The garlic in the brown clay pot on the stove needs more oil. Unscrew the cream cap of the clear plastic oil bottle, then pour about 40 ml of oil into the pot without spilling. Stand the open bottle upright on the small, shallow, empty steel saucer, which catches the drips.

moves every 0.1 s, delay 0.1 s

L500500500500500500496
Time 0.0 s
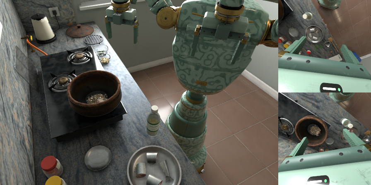C544 R483599435501600499594499466110e485538507 L559580373500600500594500467110e628542383

R500504497499497500500 L498506503500502500500
R500510492497493500500 L493516506500505500493
R500519486495489501500 L488527510500509500500
R500528482494486501500 L483536513500512500493
R502533480493484500500 L481542515500513500500
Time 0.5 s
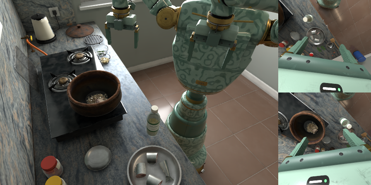C544 R483607429500600493598498481110e478545505 L554591377500600500589500455092e625547380

R505536480492483499500 L481543516500513500493
R508539481491483499500e473543494 L481542516500513500500
R512542482490484499500 L482542516500514501493
R515544484489485498500 L482542515500514501500
R518546485488485497500 L481542515500514500493
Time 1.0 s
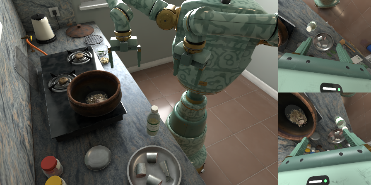C544 R489629419507597477599495512110e465567501 L543615385500600500575500434078e615560377

R520548487487487497500 L481542516500513500500
R522549489487489496500 L481542516500513501493
R525549490487490496500 L482543516500514501500
R527548492487492496500 L482542515500514500496
R528547494486495495500 L484537513500511500500
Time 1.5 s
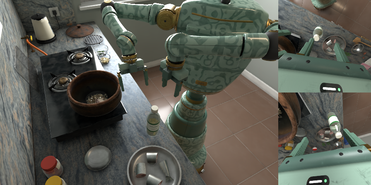C544 R501655413521588457594494533110e461592501 L533639394501600500555500417060e602574380

R528547496485497495500e504535506 L487529511500509501500
R529545498484499495500e510546511 L492517507499506501500
R529543500483502495500e518553520 L497506503
R527537501483505495500e529558529
R523531502484508495500
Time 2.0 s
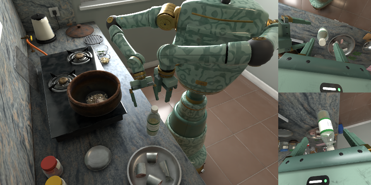C544 R516678411528568433594495534110e469618510 L529648397500600499547500412060e598579383

R516524502484510497500
R512518502485511498500
R508513502486512499500
R504508502486513500500
R501504502488512501500
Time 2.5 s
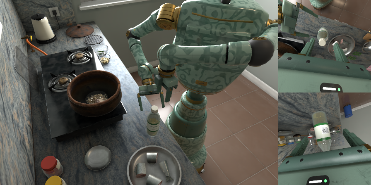C544 R521686411513545412599498513110e499641528 L529648397500600500547500412060e598579383

R500501501491510501500
R499500500495506500500
hold
R500500500
hold
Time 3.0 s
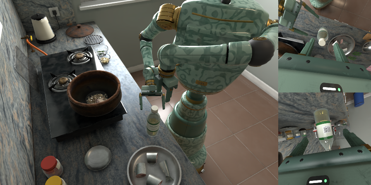C544 R521687412503538408600500504110e512645532 L529648397500600500547500412060e598579383

hold
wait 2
R501499500
hold
hold
R500500498 L499500499
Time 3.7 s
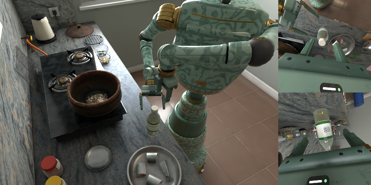C544 R521687412504538408600500504110e513645532 L529648397500600499547500412060e598579383

R500501490 L493499496500498500500
R499502481 L486498494500496500500
R498503471 L482498493500496500500
R498504464500501501495 L482498493500496500500
R498504465 L489499496
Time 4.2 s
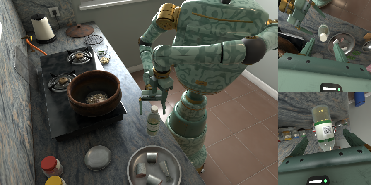C544 R521688399503538407600500503105e511653521 L521647394500600500553500415060e593581388

R500502471500500500495
R500501479
R500501486500500500495 L501499500
R500500493
hold
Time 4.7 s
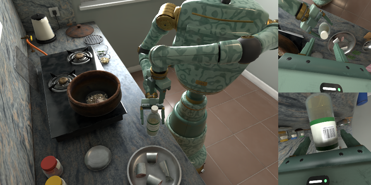C544 R521689389503537407600500503095e511658511 L521647393500600500553500415060e592581389

R501499500
R501499500500500500495
hold
R500500500500500500495
hold
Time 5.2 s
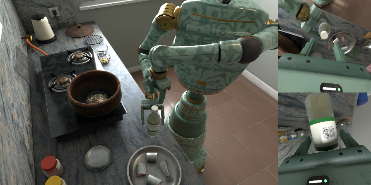C544 R521689388503538407600500503085e511658511 L521647393500600500553500415060e592581389

R500500501500500500495
hold
R500499500500500500495
hold
R501499500500500500495
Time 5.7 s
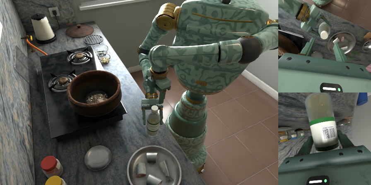C544 R521689388503538407600500503075e510658511 L521647393500600500553500415060e592581389

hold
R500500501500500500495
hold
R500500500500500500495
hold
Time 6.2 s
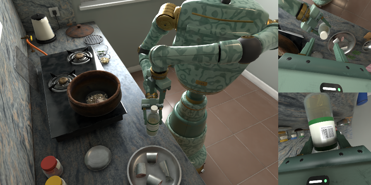C544 R521689389503537407600500503063e510658511 L521647393500600500553500415060e592581389

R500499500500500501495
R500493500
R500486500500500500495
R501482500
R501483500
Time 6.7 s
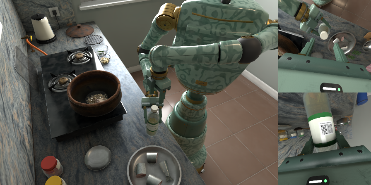C544 R521684389503538407600500503063e509658512 L521647393500600500553500415060e592581389

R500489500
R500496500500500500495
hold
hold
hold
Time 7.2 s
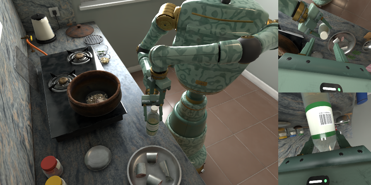C544 R521681389503538407600500503065e509657512 L521647393500600500553500415060e592581389

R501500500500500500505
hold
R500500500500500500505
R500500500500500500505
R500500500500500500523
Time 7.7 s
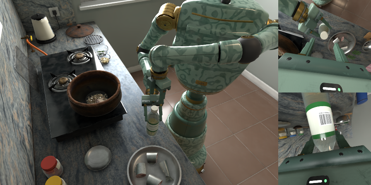C544 R521681389503538407600500503060e509658512 L521647393500600500553500415060e592581389

hold
hold
hold
R500503501
R500510501
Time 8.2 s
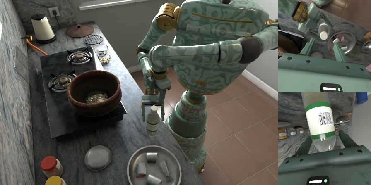C544 R521682389503538407600500503084e509658512 L521647393500600500553500415060e592581389

R501515501
R501516501
R501513501
hold
hold
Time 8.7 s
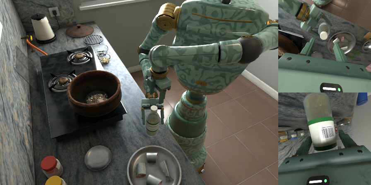C544 R521689389503537407600500503084e511658512 L521647393500600500553500415060e592581389

R500500500
R500500500500500500495
hold
R500499500500500500495
hold
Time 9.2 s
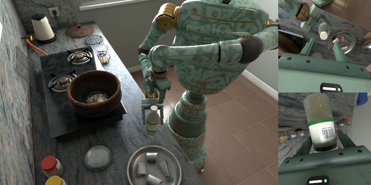C544 R521689389503537407600500503074e511658512 L521647393500600500553500415060e592581389

R500500500500500500495
hold
R500499501500500501495
hold
R501500500500500500495
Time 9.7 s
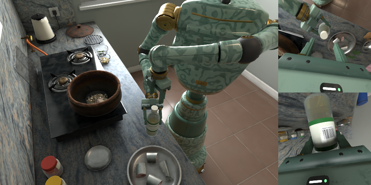C544 R521689389503538407600500503064e511658512 L521647393500600500553500415060e592581389

hold
R500500500500500500495
hold
R500496500
R500489500500500500495
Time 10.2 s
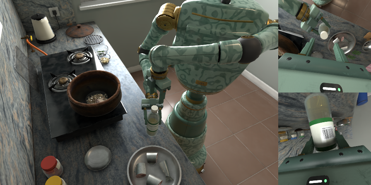C544 R521689389503538407600500503060e511658512 L521647393500600500553500415060e592581389

R501483499
R501481499500500500505
R500484500
R500492500
hold
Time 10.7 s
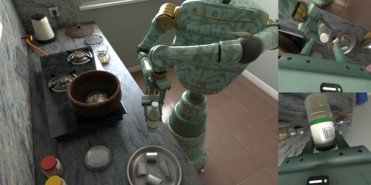C544 R521682389503538408600500503059e509658512 L521647393500600500553500415060e592581389

hold
hold
L500506500
L500514500500500500495
L501519501
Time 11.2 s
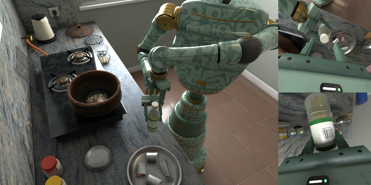C544 R521682389503538408600500503059e509658512 L521650393500600500553500415055e592583389

L501521501500500500495
L501518501
L501512500
L501505500
L500501500
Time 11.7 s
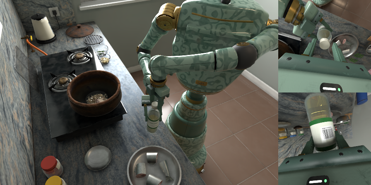C544 R521682389503538408600500503059e509658512 L521658393500600500553500415050e591587389

hold
L501500500500500500495
hold
L500499500500500500495
L500499501500500500495
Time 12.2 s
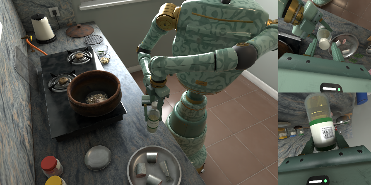C544 R521682389503538408600500503059e509658512 L521658393500600500553500415043e591587389

L500499501500500500495
L501499500500500500495
L501500500500500500495
L500500500500500500495
L500500501500500500495
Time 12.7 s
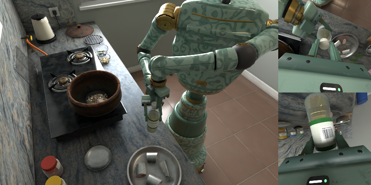C544 R521682389503538408600500503059e509658512 L521658393500600500553500415032e591587389

hold
L500499501500496501495
L500499500500477501500e501504498
L500499500500455501500
L500500500501444500500
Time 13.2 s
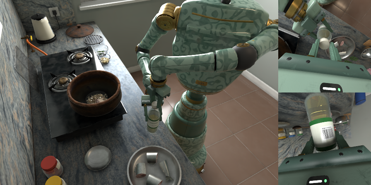C544 R521681389505538408600500506059e507657511 L521658393500600499577500436032e592588388

L501500500501443500500
L501499500500444500500
R500498501499501500500 L501499500499445500500e500506499
L501499500499444500500
L501500499500445500500
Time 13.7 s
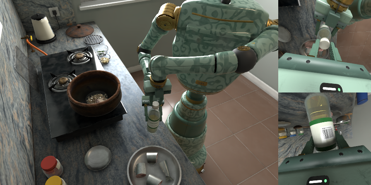C544 R521681389502538407600501503059e510658512 L521658394499600500593501536031e592591388

L502500499500445499500
L502500499500445499500
L502499500500445499500
L502499500500445499500e500507500
L502500500500445499500
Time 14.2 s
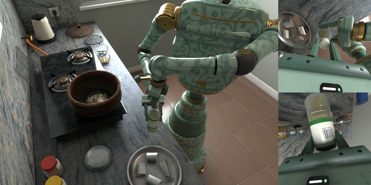C544 R521681389502537407600501503059e510658512 L520657393499600501516500599031e593594387

L502500500500445499500
L502500501500445499500
L502500501499445498500
L502500501500445498500
L502500501500445499500e500510501
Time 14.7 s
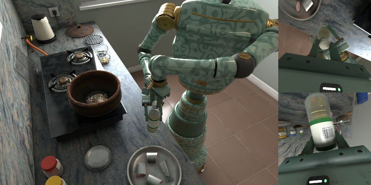C544 R521681389503537407600500503059e510658512 L520657393499600500423499564031e593597387

L502500501500445499500
L502500501500445499500
L502499501500445498500
L502500501501446498500
L502500501501445498500
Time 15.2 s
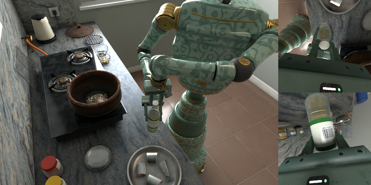C544 R521681389503537407600499503059e509658512 L520657393498600499406498466031e593602387

L502499501501445498500
L501499502501445499500e498498502
L500499501501449500500
R501499500 L500496500500469500500
L501494500500490500500
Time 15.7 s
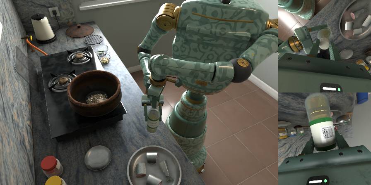C544 R521681389502537407600500503059e509658512 L521657393500600500468500405031e593602388

L500495500
hold
L501499501500500500500
hold
hold
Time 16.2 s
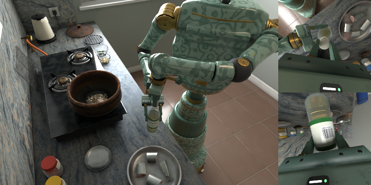C544 R521681389502537407600500503059e509658512 L521655393500600500469500405031e593602388

R500499500500499500500 L500488500
R499499500501500499500 L502479500
R494498502503502497500 L511488498
R487496502505505494500 L523503496
R482490502503508490500 L532517493500501500500
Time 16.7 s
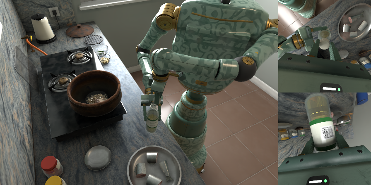C544 R518681389502542409600495500059e507657511 L526651392500600499469499405031e597600383

R478482503500511487500 L534529492500503501500
R478476504499512486500 L522540495500505501500
R478470504498512485500 L507548499499507501500
R478466503496511485500 L499551500498508502500
R479465502496511486500 L497551500498508503500
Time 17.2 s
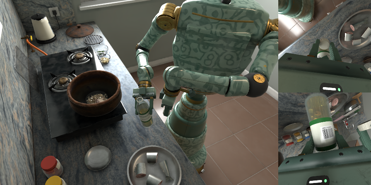C544 R505668391495541409593468480059e507656513 L535674390498600498460498409031e607614379

R479463502496512487500 L498552499498508503500
R479462502495512487500 L498551499499508503500e500522511
R478463503494512487500 L498550499499507503500
R477466504494511487500 L497546500498506503500
R476468503493511487500 L498538501499504502500
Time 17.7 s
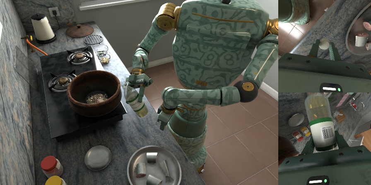C544 R493649393485535408575443466059e507657510 L534702390493600497448493415031e607628386

R475470503492512487500 L499527500
R474474504492512488500 L500519499
R473478504492512488500 L501513500
R473482504491511488500 L501506500
R473486505491511489500 L500501500499500500519
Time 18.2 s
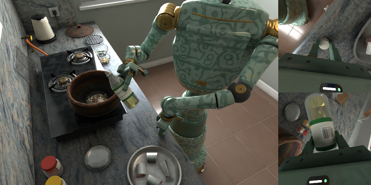C544 R478636395473527408551423462059e508660505 L534712390492600497446493416031e606633391

R473490505490512489500 L500499500
R473493505490512489500 L500496500500500500511
R476496504490511490500 L501486500
R479497504489510490500 L502475500500500500512
R486498503487507489500 L509466502
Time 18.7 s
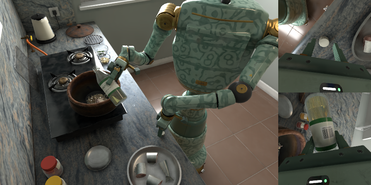C544 R464633397458517411526408470059e516664499 L534706390492600496446492416066e607630388

R494498502487503489500 L519461503500500500512
R499498501488501490500 L530464505
R501498500490501492500 L538469506501500499512
R501498500492500494500 L543471507
R501498500493500495500 L543472507500500499513
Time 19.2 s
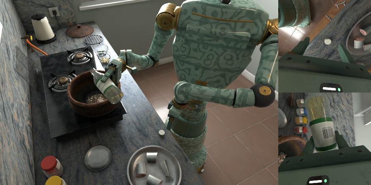C544 R462633398458506410509401490059e522666498 L550687392492600496446492416090e623622373

R501499500495500496500 L542472507
L541473507501500499507
R501499500499500499500 L535478506
R500499501499500499500 L527484504
R500499501499500499500 L514491502
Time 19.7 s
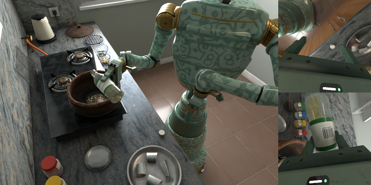C544 R462633398458503409504400495059e524666497 L569675396492600496447493416110e639615366

L504497501
R500499500 L500500501500501500500
hold
L501500500500500500500
hold
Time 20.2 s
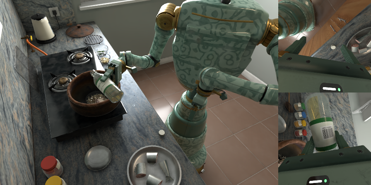C544 R462633398458503409504400495059e524666497 L571674396492600497446493416110e640614366

R500499500499500500500
R500499500498500499500
R501499501
R501499501499500499500
R501499501499500499500
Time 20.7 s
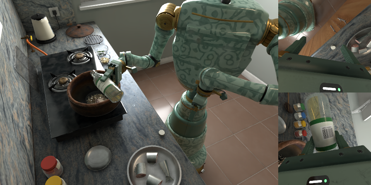C544 R462633398458502409503400497059e524666497 L571674396492600497446493416110e640614366

R500499500499500499500
hold
R500499500499500500500
hold
hold
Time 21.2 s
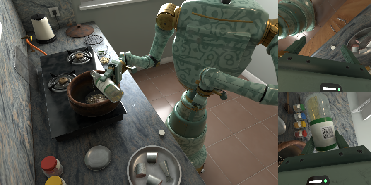C544 R462633398458501409502400498059e524667497 L571674396492600497446493416110e640614366

hold
hold
hold
R501498501
R501498501499500499500
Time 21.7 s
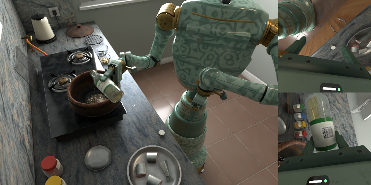C544 R462633398458501409502400498059e524667498 L571674396492600497446493416110e640614366

hold
hold
R500499500
hold
hold
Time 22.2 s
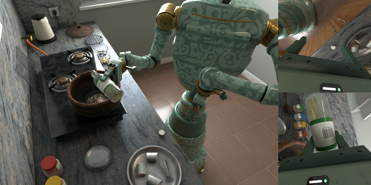C544 R462632398458501409501400498059e524667497 L571674396492600497446493416110e640614366

hold
hold
hold
hold
hold
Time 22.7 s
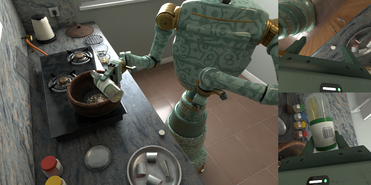C544 R462632398458501409501400498059e524667497 L571674396492600497446493416110e640614366

hold
hold
hold
R500499500499500500500
hold
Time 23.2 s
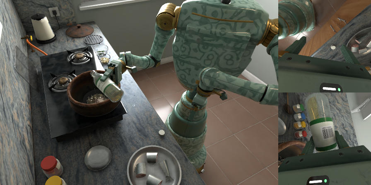C544 R462632398458500409501400499059e524667497 L571674396492600497446493416110e640614366

hold
R501499501
hold
hold
hold
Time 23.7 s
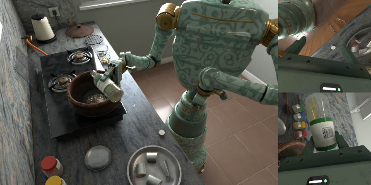C544 R462632398458500409501400499059e524667498 L571674396492600497446493416110e640614366

hold
hold
R501499500499500499500
hold
hold
